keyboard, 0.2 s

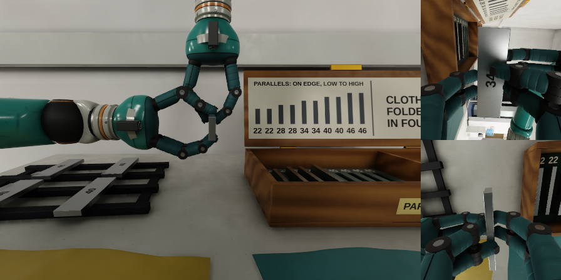R 3 21 317, -1 100 0, 100 1 0, 3, tips 0 -12 145, 12 9 146, -12 9 146. L -4 35 293, 100 2 2, 2 -100 0, 28, tips 0 23 145, 12 -23 147, -12 -23 147. Base. Head 0 12. Camera 183, 0 21 98, 100 0 0

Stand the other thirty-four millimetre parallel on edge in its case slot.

R> x3 L> z2 thumb 0 11 2 index 0 -10 2 middle 0 -10 2
